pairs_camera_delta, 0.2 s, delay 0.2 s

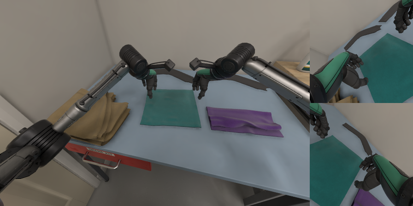R 188 -49 519, -4 72 69, -5 -69 72, 45, tips 14 17 125, 21 77 125, 4 77 125, -13 77 122, -27 79 109. L -12 -52 537, 7 73 68, -19 68 -71, 45, tips 15 -17 124, 21 -77 125, 4 -77 126, -12 -77 121, -28 -79 109. Base. Head 8 30. Camera 1222, -3 -74 -67

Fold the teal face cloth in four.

R: position x=-7 y=+22 z=+36 rotation rx=+0.4 ry=+1.3 rz=+1.2 grip=+1 thumb thumb_x=+0 thumb_y=+0 thumb_z=+0 index index_x=+0 index_y=+0 index_z=+0 middle middle_x=+0 middle_y=+0 middle_z=+0 ring ring_x=+0 ring_y=+0 ring_z=+0 little little_x=+0 little_y=+0 little_z=+0 | L: position x=-13 y=+16 z=+41 rotation rx=+0.4 ry=-0.9 rz=-0.3 grip=-1 thumb thumb_x=+0 thumb_y=+0 thumb_z=+0 ring ring_x=+0 ring_y=+0 ring_z=+0 little little_x=+0 little_y=+0 little_z=+0 | base forward=+0 left=+0 turn_left=+0.0
